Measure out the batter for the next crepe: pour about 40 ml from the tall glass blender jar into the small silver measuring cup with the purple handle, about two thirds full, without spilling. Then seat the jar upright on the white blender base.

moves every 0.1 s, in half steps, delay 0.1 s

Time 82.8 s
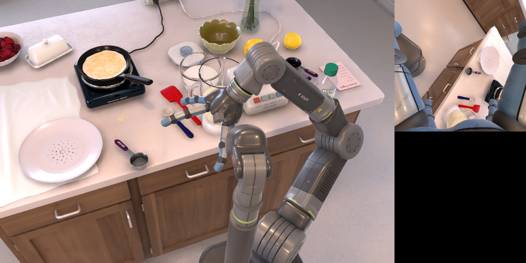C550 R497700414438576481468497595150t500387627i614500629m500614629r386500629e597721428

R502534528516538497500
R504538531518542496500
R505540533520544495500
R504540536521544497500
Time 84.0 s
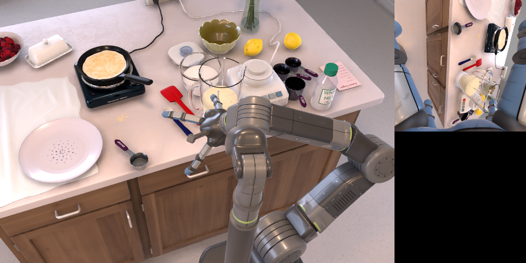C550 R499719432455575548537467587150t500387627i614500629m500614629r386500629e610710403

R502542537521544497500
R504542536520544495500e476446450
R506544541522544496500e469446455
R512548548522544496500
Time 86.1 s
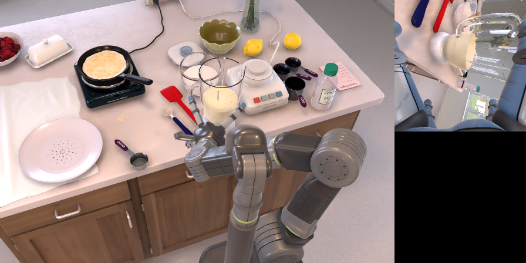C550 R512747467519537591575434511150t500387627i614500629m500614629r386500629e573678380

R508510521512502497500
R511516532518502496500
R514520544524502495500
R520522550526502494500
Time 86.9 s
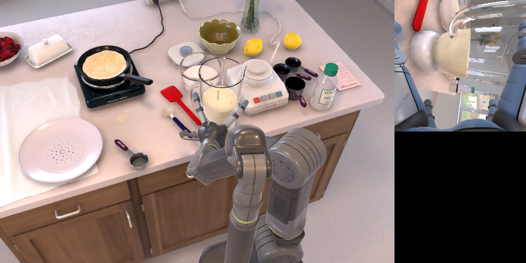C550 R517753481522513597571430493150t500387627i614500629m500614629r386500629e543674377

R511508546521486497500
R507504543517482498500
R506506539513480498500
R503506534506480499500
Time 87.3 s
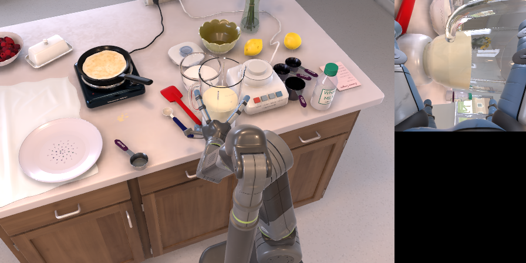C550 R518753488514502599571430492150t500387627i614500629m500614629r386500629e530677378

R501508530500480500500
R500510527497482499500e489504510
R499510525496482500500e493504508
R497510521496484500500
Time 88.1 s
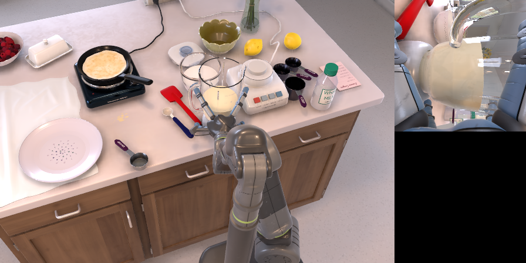C550 R518756495498504600571429505150t500387627i614500629m500614629r386500629e526678381

hold
hold
hold
Rt500503503i497500502m500497502r503500502
Rt500505504i495500503m500495503r505500503
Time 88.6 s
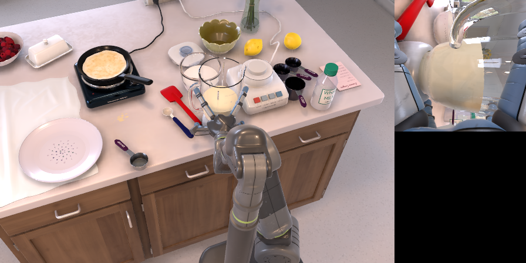C550 R517756496497504600571429505150t500388628i613500629m500613629r387500629e526678381

Rt500505504i495500503m500495503r505500503
Rt500505504i495500503m500495503r505500503
Rt500505504i498500501m500495503r505500503
Rt500504504i501500500m500499501r505500503
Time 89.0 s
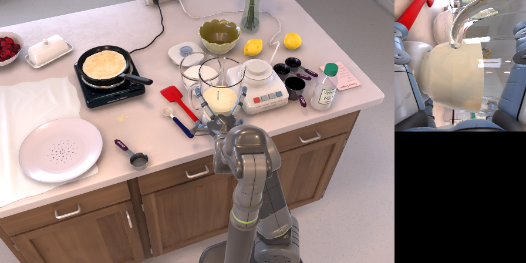C550 R517756495497504600571429505150t500394633i608500632m500608633r393500633e526678381

Rt500504503m500501499r505500502
Rt500504503r504500502
Rt500505503i501500499r504500503
Rt500504503i501500499r504500503
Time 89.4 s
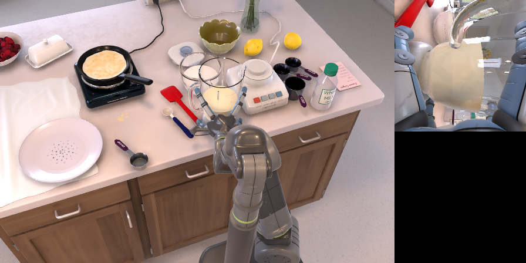C550 R517756495497504600571429505150t500399637i611500631m500608633r398500636e526678381

Rr504500503
Rt500502502i501500499r505500503
Rt500503502r504500503
Rt500503503r504500503
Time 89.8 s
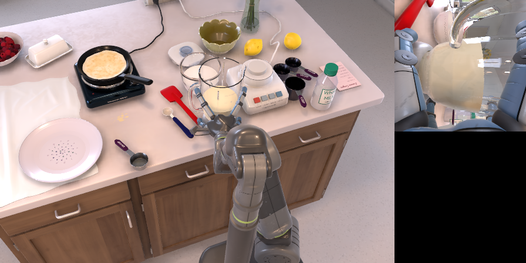C550 R518756496497504600571429505150t500403640i611500631m500608633r403500640e526678381

Rt500504503r503500503
Rr504500503
Rt500504502r505500503
Rt500503502r507500504
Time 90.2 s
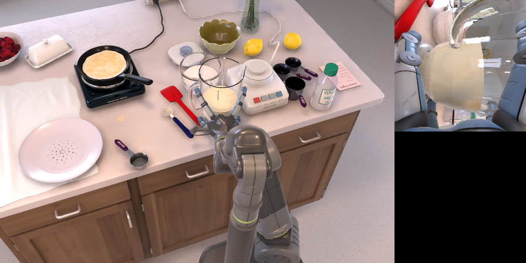C550 R518756496497504600571429505150t500407643i611500631m500608633r407500643e526678381

Rr506500503
Rt500502501r506500502
Rt500502501r506500502
Rt500502501r504500501
Rr506500500
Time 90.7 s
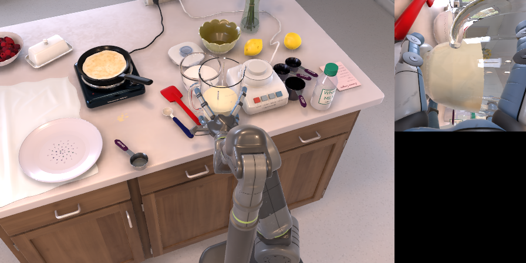C550 R517756495497504600571429505150t500411645i611500631m500608633r419500647e526678381

Rr505500500
Rr505500500
Rt500501500r505500500
Rt500496498r505500500
Rr505500500
Rt500496498r505500500
Rr505500500
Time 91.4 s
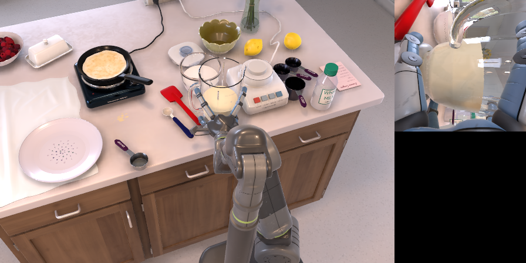C550 R518756496497504600571429505150t500407643i611500631m500608633r427500647e526678381

Rt500503501i495500503m500495503r506500501
Rt500514505i483500511m500482510r521500502
Rt500523507i471500515m500469514r536500500
Rt500524506i467501515m500466513r541500498
Rt500517503i469502514m502469511
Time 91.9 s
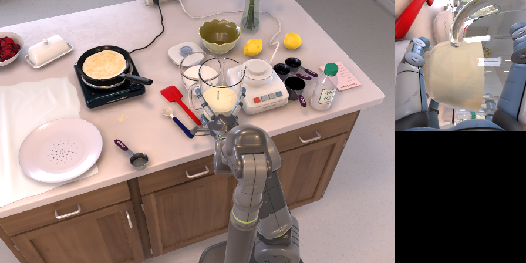C550 R518756495497504600571429505150t500425649i604496635m497596639r431500648e526678381

Ri470504513
Rm505473509r539500497
Ri472505512
hold
Ri473506512r539499497
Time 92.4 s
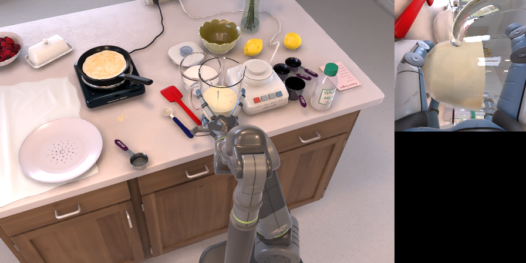C550 R518756495497504600571429504150t500426649i602496636m496596639r431500648e526678381

Rt500510502
R496496502
R496492502i474506512m506473509
R494484501
R491470500i474507512
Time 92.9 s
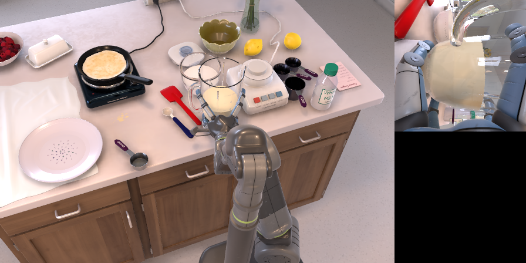C550 R518756495497504600570429505150t500426649i602495636m496595640r431499648e527678381

R488452499i475508512m507474509
R486434498i472506512m505474508r539502497
R488426499
R488426499m507476507
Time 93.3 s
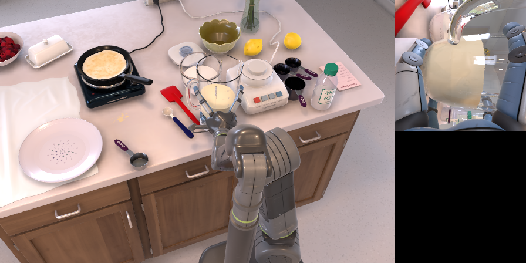C550 R516748495497505600570429505150t500422648i600492637m493591642r430495647e541675379

R492440497
R495454498
R496472500
hold
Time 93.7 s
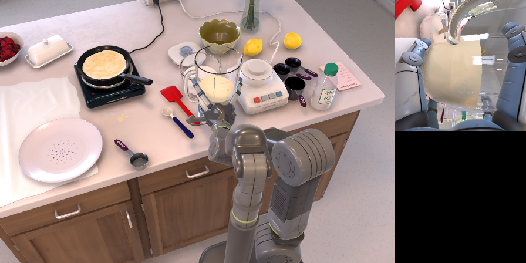C550 R515741494497505600570429505150t500421648i600492637m492590642r430494647e554674378

hold
hold
R496490497
R493490495
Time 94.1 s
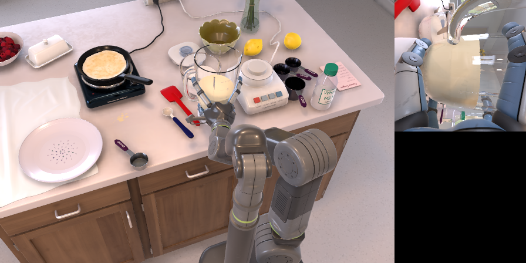C550 R515741494497505600570429505150t500421648i600492637m492590642r430494647e554674378

R485488487500498504500
R475486481498496505500
R459484471497494508500
R446480462498494510500
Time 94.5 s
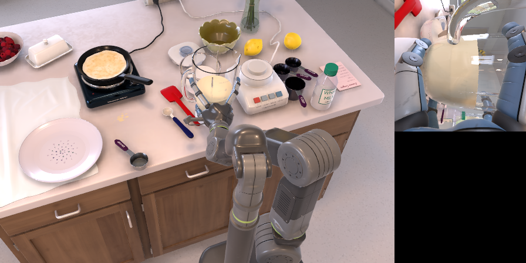C550 R511740492495506600571430507150t500421648i600492637m492590642r429494647e557674377

R429478450497492512500e532504502
R418474440496490515500e533504504
R410472432493488517500e529504506
R404470429493488517500e520504506
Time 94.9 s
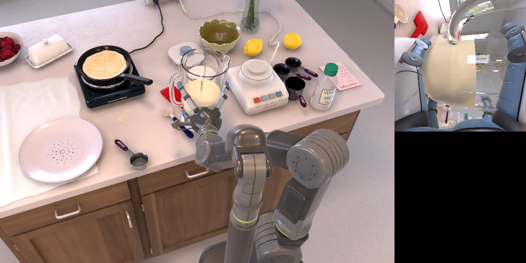C550 R499738483490508599576436513150t500421648i600492638m492590642r429494647e562675377

R401470428493488517500e510502506
R401470428493488517500e498500505
R401468428493486517500e488498503
R401468428493486517500e483498502
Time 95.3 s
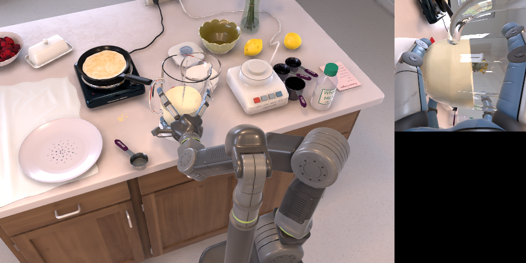C550 R482734471483512598580444521150t500421648i599492638m492590642r429494647e562675378

R400468426493486517500e476496501
R400470426493488517500e468496498
R400470426493488517500e464496495
R401470428493488517500e461496492
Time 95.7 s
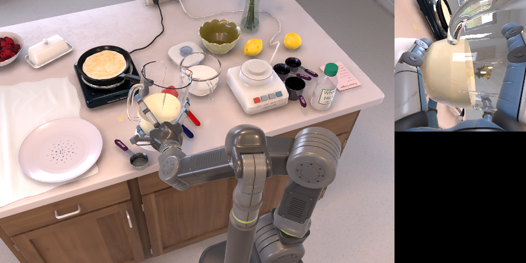C550 R465730459475515596583452529150t500422648i599492638m492590642r429494647e557674377

R400470426493486517500e457496489
R400470426493486519500i474508511e456498486
R400470426493486519500
R401470428493486519500
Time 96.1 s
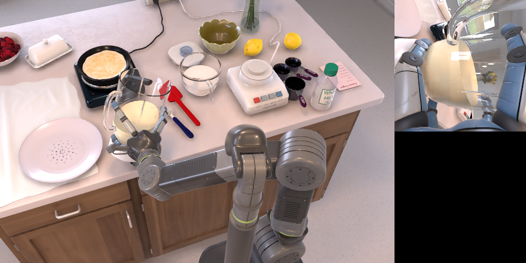C550 R449727447466516593584461537150t500422648i598492638m491590642r428495647e550674375

R407478431491488518500
R413488435491488518500
R425506441489490519500
R436522444489490519500
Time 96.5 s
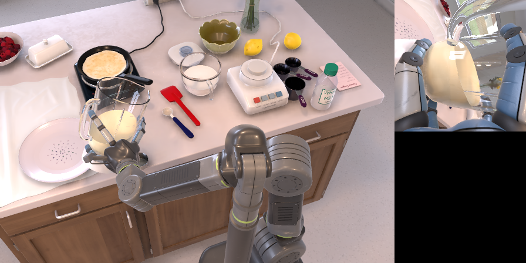C550 R434726436459518589585471545150t500422648i598492639m491591641r428495647e541674371

R450542451487492519500t500514502
R460560459485494520500
R472576465484496521500i475508510
R479586470484498521500
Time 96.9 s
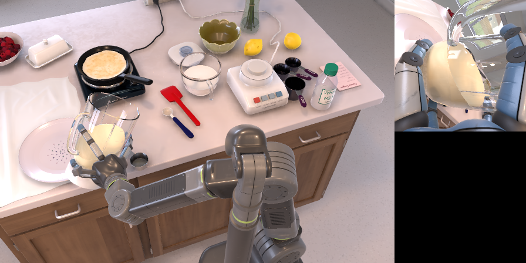C550 R426736428454520586585485550150t500423648i597492639m491592641r427496647e533675367

R485586474484498521500
R488584475483498519500e452516474
R491574477483498519500
R494562483484498517500
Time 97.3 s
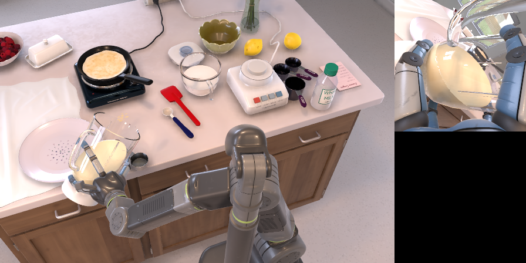C550 R423751424450523584586499551150t500424649i597493639m491593641r427498647e524678363

R497550488485498516500
R498538492487498515500
R499526494487500515500
R499516494490500511500i476507509
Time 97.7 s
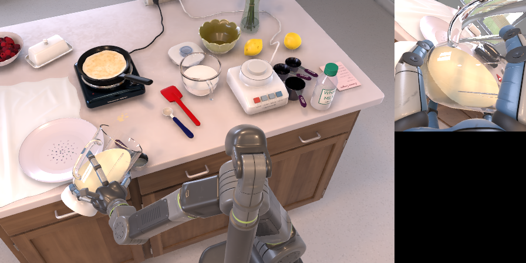C550 R422760422447526581585511552150t500425649i596493640m491593640r426498647e520680362

R501510497491500509500
R499504498495500507500
R500500500i476507509
hold
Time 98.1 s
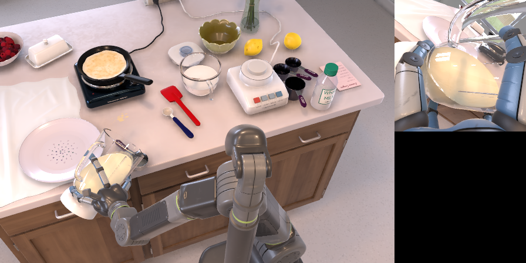C550 R422762422446527580584518551150t500426649i596493640m491594640r426499647e519680362

R502494499
hold
hold
hold
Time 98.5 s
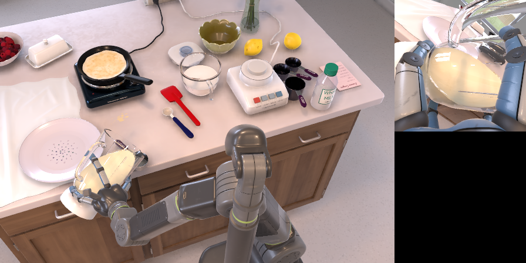C550 R422762422446527580584518551150t500426649i596493640m491594640r426499647e519680362

hold
hold
hold
hold
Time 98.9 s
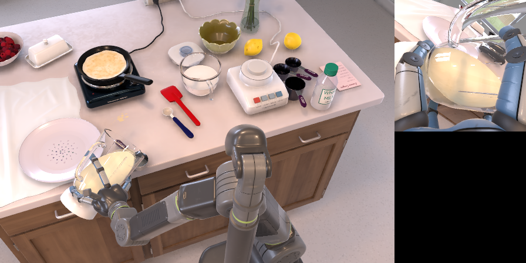C550 R422762422446527580584518551150t500426649i596493640m491594640r426499647e519680362

hold
hold
hold
hold
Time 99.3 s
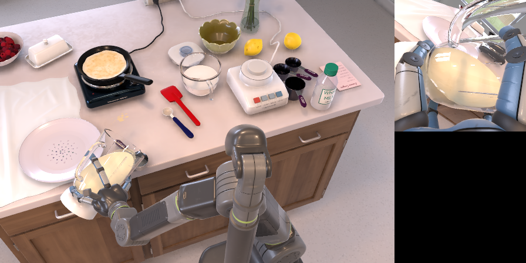C550 R422762422446527580584518551150t500426649i596493640m491594640r426499647e519680362

hold
hold
hold
R501494497501500502500
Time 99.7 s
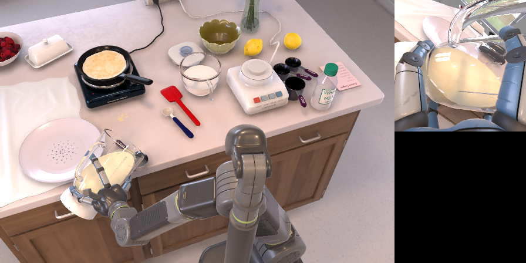C550 R422762422446527580584518551150t500426649i596493640m491594640r426499647e519680362

hold
R501494497498498505500
R499494498497498508500
R499494498497498508500
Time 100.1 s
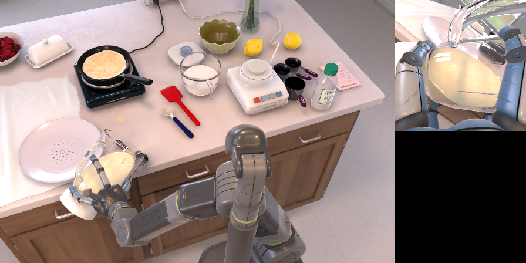C550 R422763422445527579584520551150t500426649i596493640m491594640r426499647e519680362

R499494498497498508500
R501492497499498507500
R502488499498498505500
R502486499498500505500m509473509
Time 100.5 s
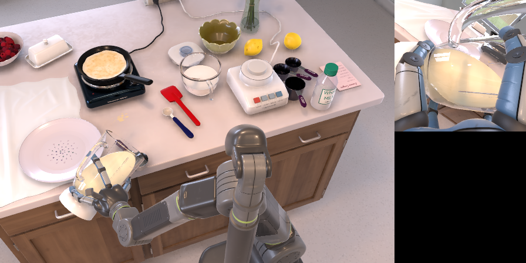C550 R422763421443526578582524552150t500426649i596493640m491594640r426499647e520680362

R502484499497500504500
R502484499498500505500
R502484499497500504500
Rm509473509
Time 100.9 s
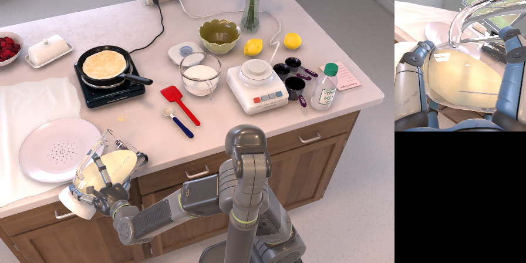C550 R422761422442527577581528551150t500427649i595494640m491595640r426500647e521679363

hold
R499490498501500502500
hold
hold
